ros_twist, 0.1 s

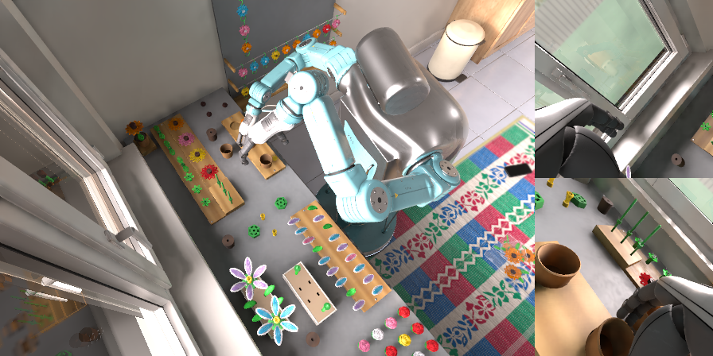R 422 -355 54, 0 0 -100, 91 41 0, 58, tips 15 9 124, 24 82 125, 7 83 125. L 492 4 522, 0 0 -100, -100 0 0, 96, tips 15 12 123, 21 -106 124, 4 -106 125. Base. Camera 661 441 1248, -17 -44 -88, -91 42 -3

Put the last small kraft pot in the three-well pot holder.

right_twist: {linear: {x: 0.086, y: -0.002, z: 0.155}, angular: {x: 0.00, y: 0.00, z: 0.00}}
right_gripper: {position: 0.072}
right_thumb: {thumb_x: 0.000, thumb_y: 0.000, thumb_z: 0.000}
right_index: {index_x: 0.000, index_y: 0.000, index_z: 0.000}
right_middle: {middle_x: 0.000, middle_y: 0.000, middle_z: 0.000}
left_twist: {linear: {x: 0.000, y: 0.000, z: 0.000}, angular: {x: 0.00, y: 0.00, z: 0.00}}
left_gripper: {position: 0.096}
left_thumb: {thumb_x: 0.000, thumb_y: 0.000, thumb_z: 0.000}
left_index: {index_x: 0.000, index_y: 0.000, index_z: 0.000}
left_middle: {middle_x: 0.000, middle_y: 0.000, middle_z: 0.000}
cmd_vel: {linear: {x: 0.000, y: 0.000}, angular: {z: 0.00}}
